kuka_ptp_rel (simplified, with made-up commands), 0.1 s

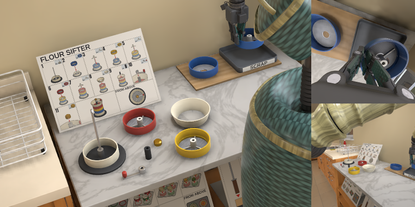R joints 153 60 -7 83 -54 -61 22, 638 -789 123, 1 0 -100, -55 -84 -1, 8. Torso joints 628. Camera -258 927 1208, 51 -63 -58, -82 -56 -11

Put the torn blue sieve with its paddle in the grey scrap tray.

PTP_REL {A1 0.34, A2 -0.23, A3 -0.30, A4 0.42, A5 -0.05, A6 0.15, A7 0.29}
GRIP(0.3)
